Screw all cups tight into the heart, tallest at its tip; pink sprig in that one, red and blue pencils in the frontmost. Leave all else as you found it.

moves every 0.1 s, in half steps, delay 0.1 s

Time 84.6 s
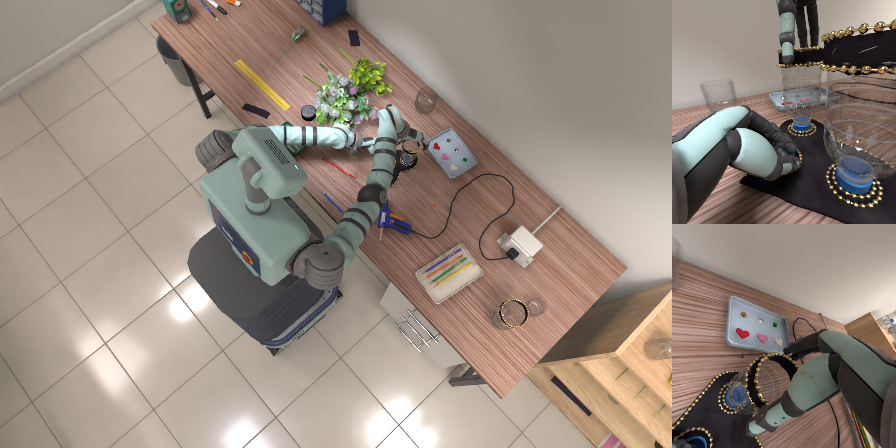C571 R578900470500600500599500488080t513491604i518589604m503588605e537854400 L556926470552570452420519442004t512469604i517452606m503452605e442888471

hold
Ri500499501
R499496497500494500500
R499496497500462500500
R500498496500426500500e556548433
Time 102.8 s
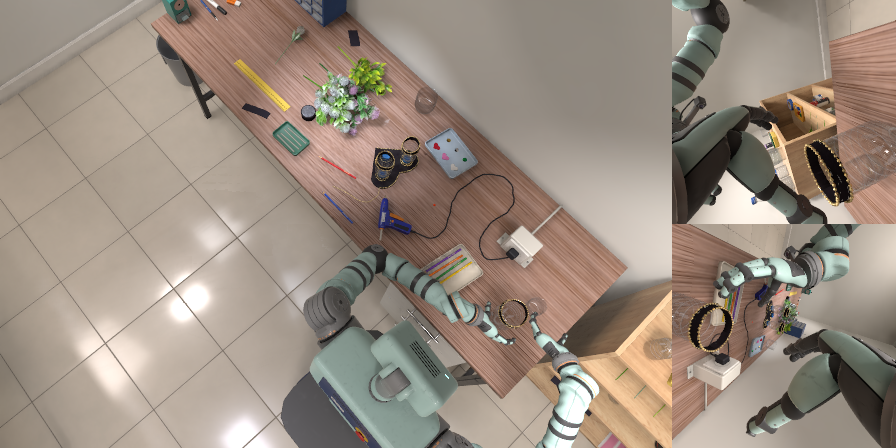C571 R659852302546557568417500556080t512491603i518588605m504588605e642867205 L635880309573558536456500590080t513522596i518399597m503398598e539875357

hold
hold
hold
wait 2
L496498500
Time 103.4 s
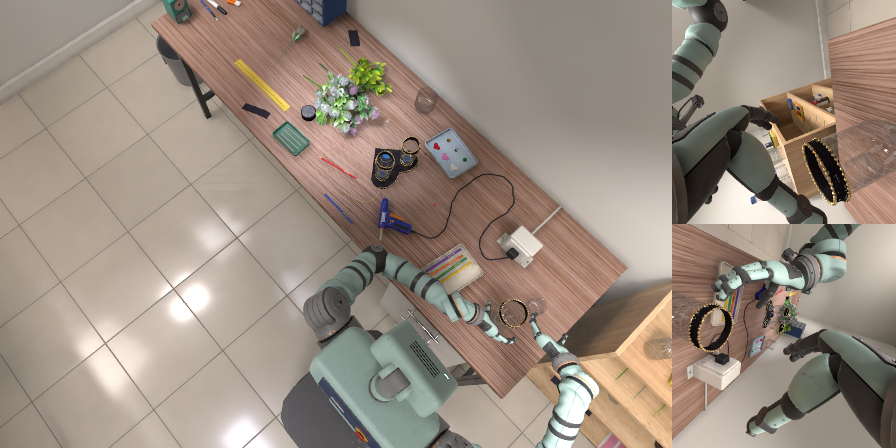C571 R659852302546557568417500556080t512491603i518588605m504588605e642867205 L635880310573558536456500590080t513522596i518399597m503398598e538875357

hold
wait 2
L508506507
L521514512
L533524518
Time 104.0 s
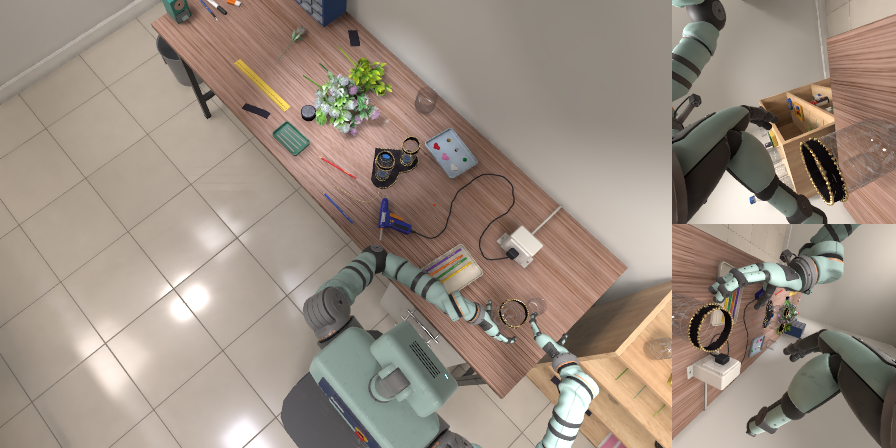C571 R659852302546557568417500556080t512491603i518588605m504588605e642867205 L636882311573558536456500590080t513522596i518399597m503398598e538875357

L540530522
L538528521
L533524518
L523518513
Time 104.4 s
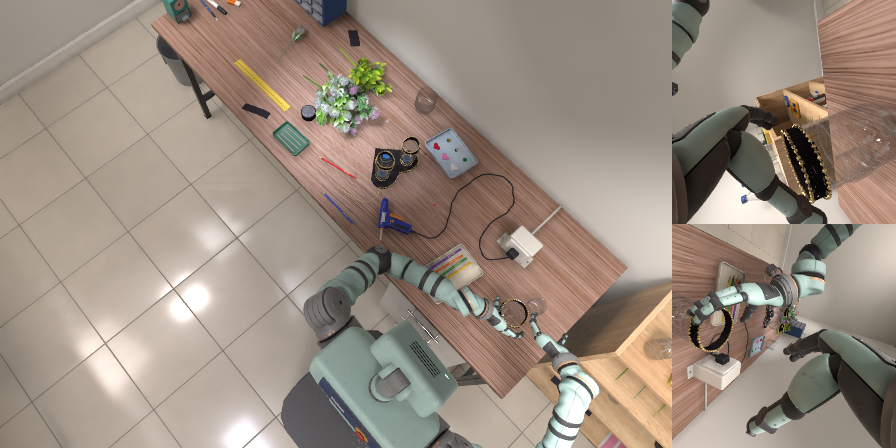C571 R659852302546557568417500556080t512491603i518588605m504588605e642867205 L645889315573558536456500590080t513522596i518399597m503398598e541874356

L514510508
L505502503
hold
hold
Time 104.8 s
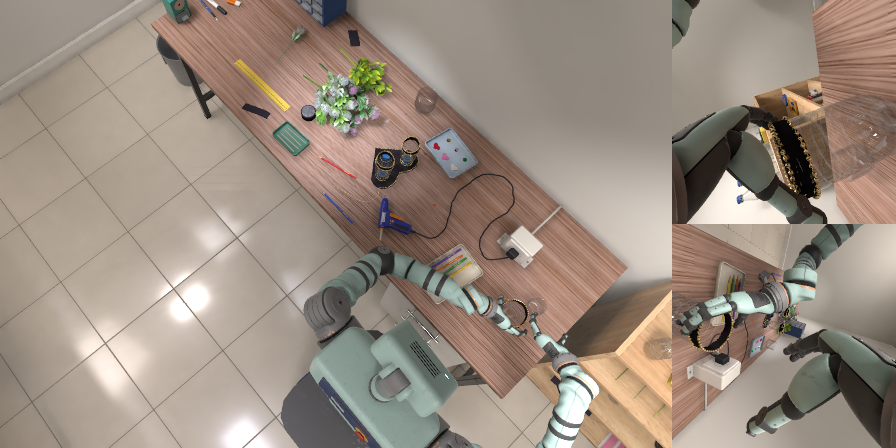C571 R659852302546557568417500556080t512491603i518588605m504588605e642867205 L649891317573558536456500590080t513522596i518399597m503398598e543873355

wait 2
Lt500496503i500505503m500505503
Lt500495503
Li500505503m500505503
Li500504503m500505503
Li500504503m500504503
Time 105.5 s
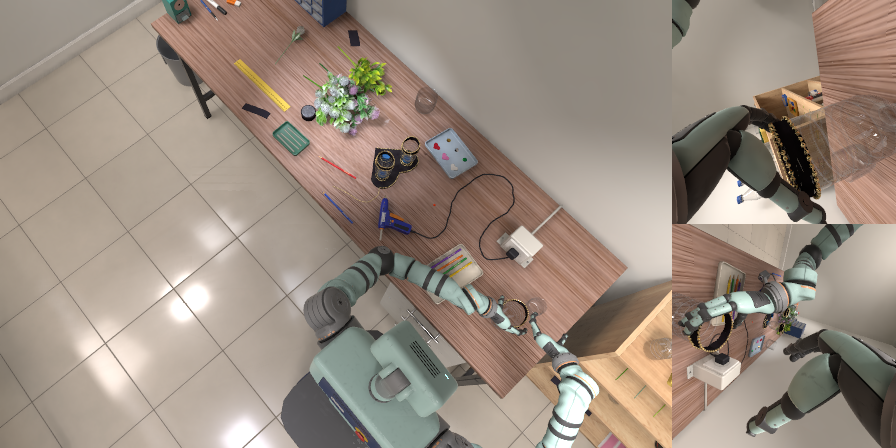C571 R659852302546557568417500556080t512491603i518588605m504588605e642867205 L648891317573558536456500590080t513518599i518404600m503403601e543873355

Lt500499501i500505503m500504503
Lt500498501i500507503m500505502
Lt500497502i500507503m500506502
Lt500497502m500505501
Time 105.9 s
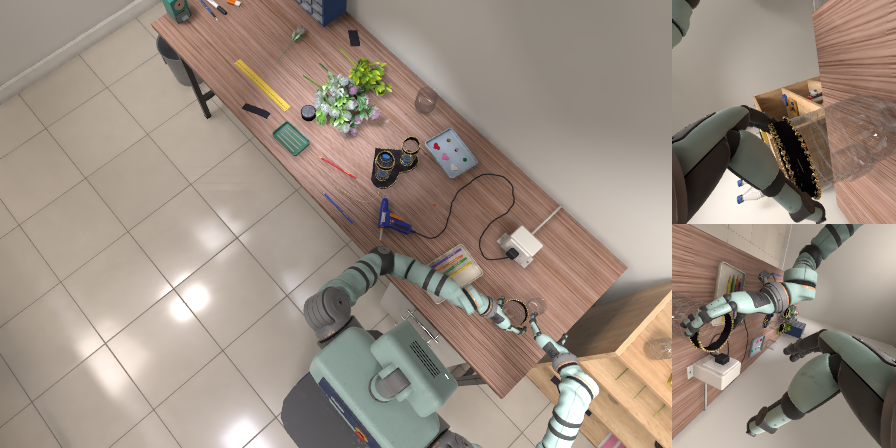C571 R659852302546557568417500556080t512491603i518588605m504588605e642867205 L648891317573558536456500590080t513516600i518409603m503408604e543873355

Lt500496502m500504501
Lt500498501i500501500m500506500
Lt500500499
Lm500505500
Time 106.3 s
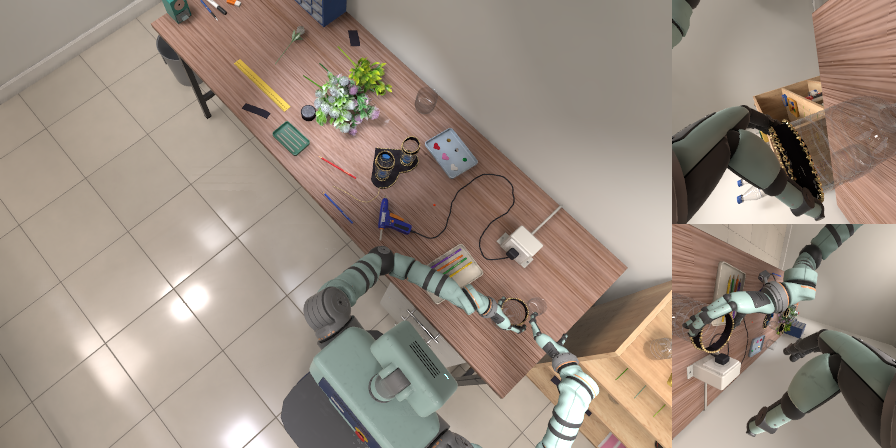C571 R659852302546557568417500556080t512491603i518588605m504588605e642867205 L648891317573558536456500590080t512514602i518412605m503414605e543873355

L497498501m500505500
Lm500505500
Lt500501499i500498499m500505500
Lt500498501i500499500m500501500
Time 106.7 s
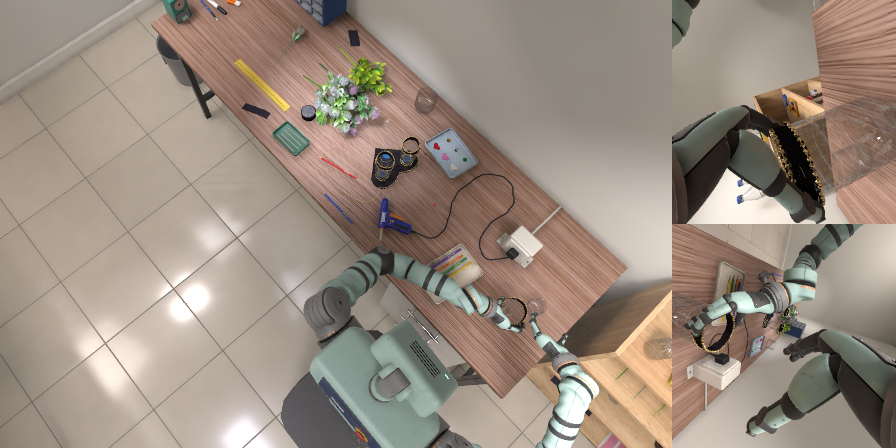C571 R659852302546557568417500556080t512491603i518588605m504588605e642867205 L649891317574558536456500590080t513516600i517415605m503420605e543873355

Lt500493502i500502500m500501500
Lt500488504i500504501m500502500
Li500505501m500504500
L498494499i500505501m500507500
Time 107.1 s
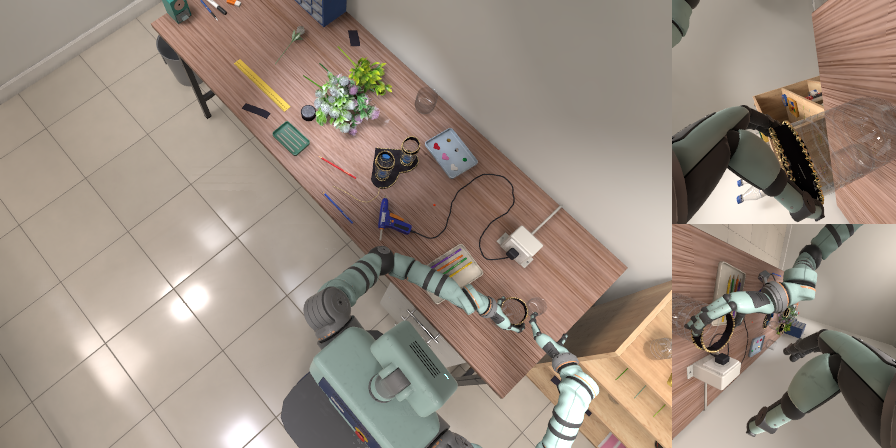C571 R659852302546557568417500556080t512491603i518588605m504588605e642867205 L648891317573558536456500590080t512513601i517416606m503418605e543873355

L498490499
L497476501i500506501m500508500
L497460501t499495501
L491444511500496500500
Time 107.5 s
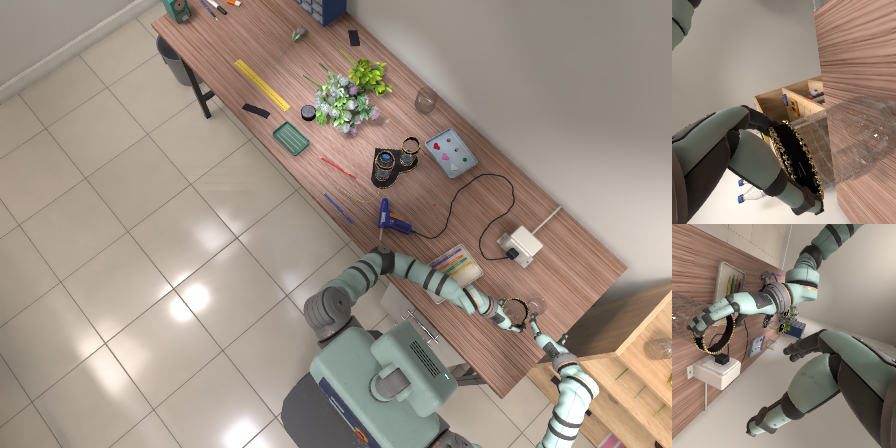C571 R659852302546557568417500556080t512491603i518588605m504588605e642867205 L649889317574558536456500590080t514511602i517417606m503419605e544872356

L482432533500492500500
L474430554500488500500
L468438569500484500500
L464444578500482500500t497495500
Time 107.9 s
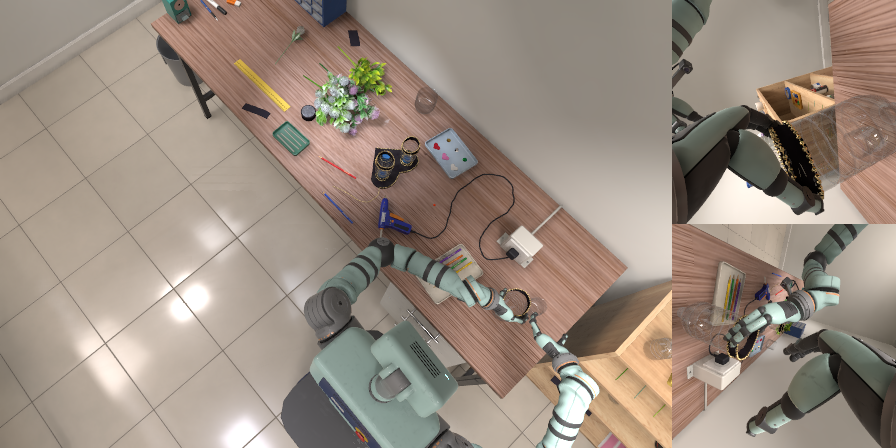C571 R659852301546557568417500556080t512491603i518588605m504588605e642867205 L646876324571558540451500587080t514511602i517417606m503419605e543866362

L463446580500482500500e466480536
L464446581501482498500
L464446581501480498500
L465444579500480500500
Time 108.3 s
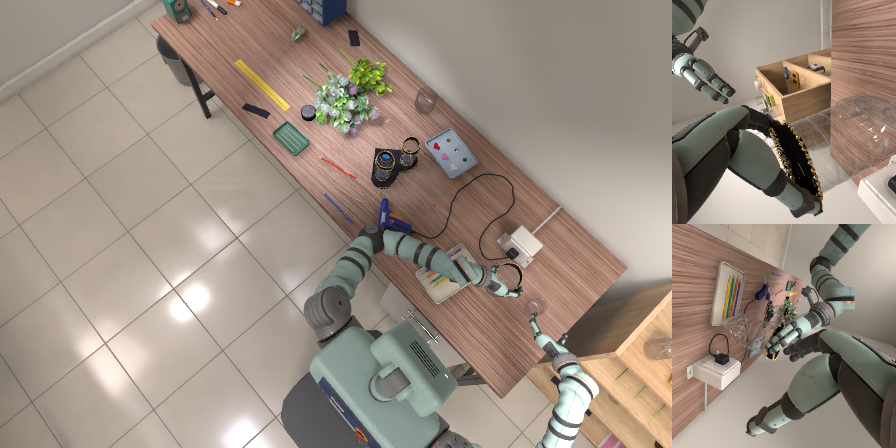C571 R659852302546557568417500556080t512491603i518588605m504588605e642867205 L638864341566557549440500580080t512511602i517417606m503419605e535861370

L464446578500482500500
L464446578500482500500
L465446579500482500500
L469454568500484500500
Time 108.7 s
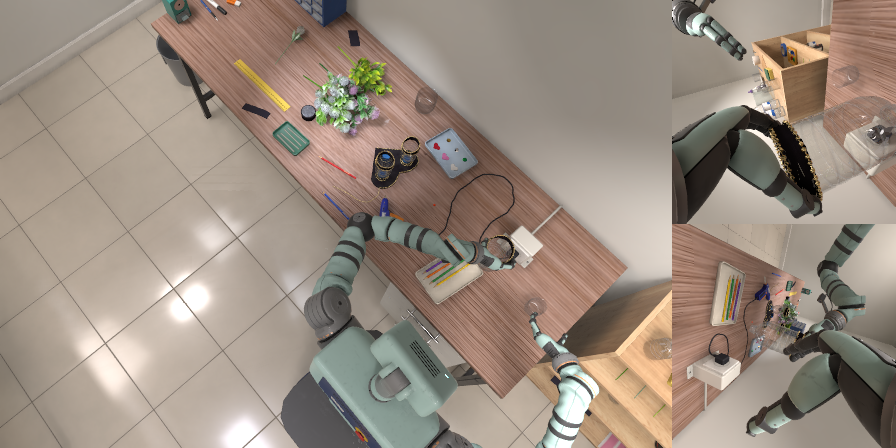C571 R659852302546557568417500556080t512491603i518588605m504588605e642867205 L630853359558557558429500571080t512511602i517417606m503419605e527853377

L478466547500488500500t499496501m501507500
L487480527502492501500
hold
L497496501
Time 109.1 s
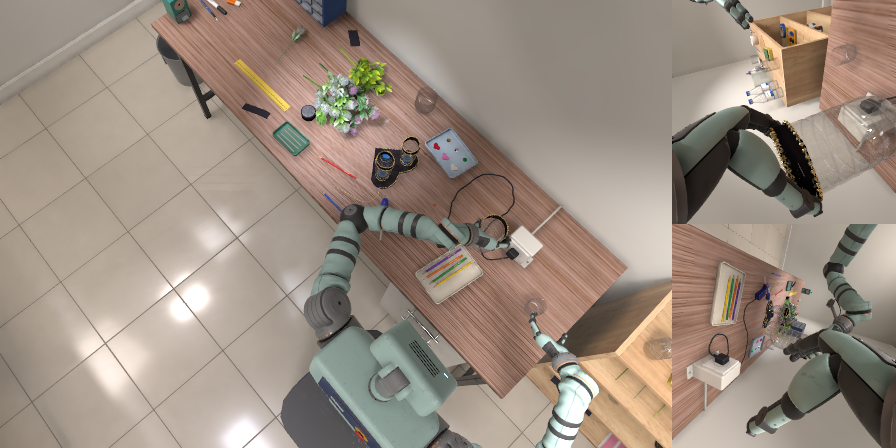C571 R659852302546557568417500556080t512491603i518588605m504588605e642867205 L625846371552558563423500564080t512512602i517418606m504419605e522848381

hold
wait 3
L497496496
hold
hold
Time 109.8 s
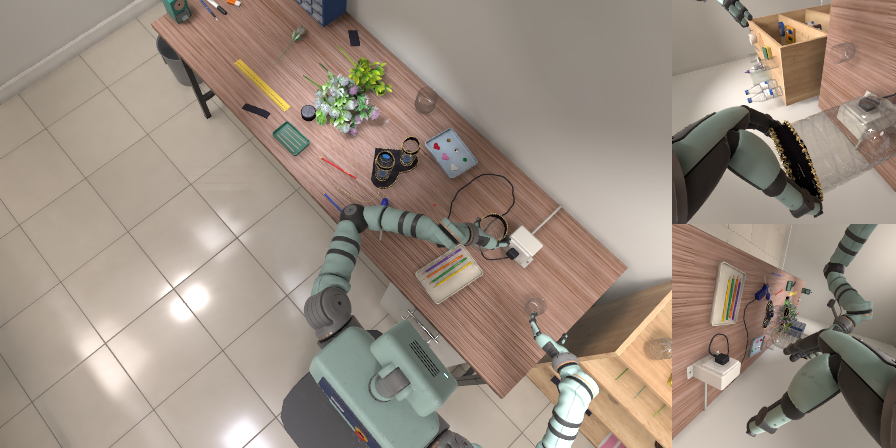C571 R659852302546557568417500556080t512491603i518588605m504588605e642867205 L625846371552557563423499564080t512512602i518418606m504420605e522847381

hold
B500502500
Lt500496501m499507500 B501508500
B503517500
B505526501
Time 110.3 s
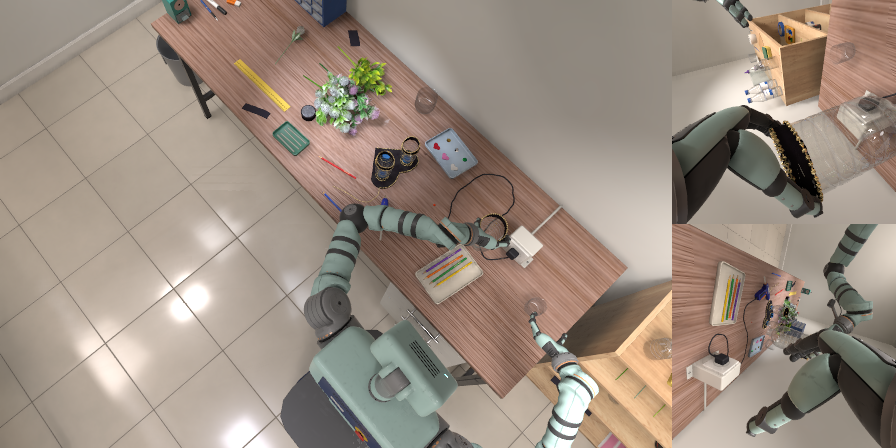C571 R659852302546557568417500556080t512491603i518588605m504588605e641867206 L625845371552557563423499564080t512512602i518418606m504420605e521847382

L492500510 B506535501
B507543501
B508549501
B509554501
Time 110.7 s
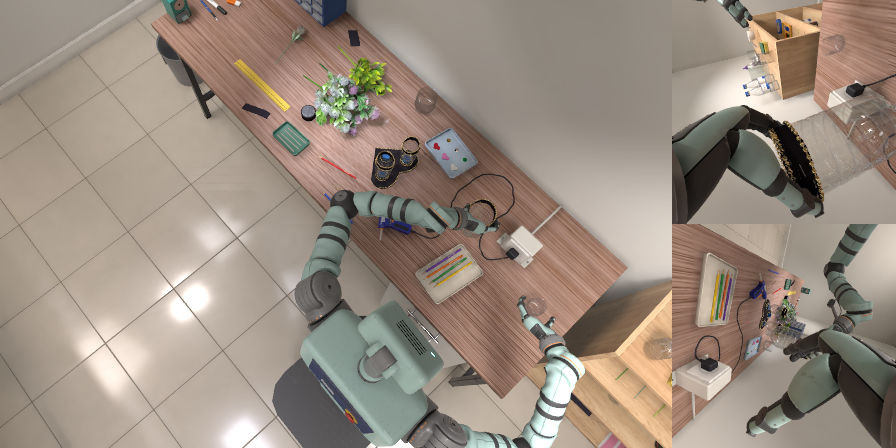C571 R651852316546557568417500556080t512491603i518588605m504588605e634867220 L617846385552558563423499563080t513513602i517418606m503420605e513848395

B510559501
B510563501
B511566501
B511568502
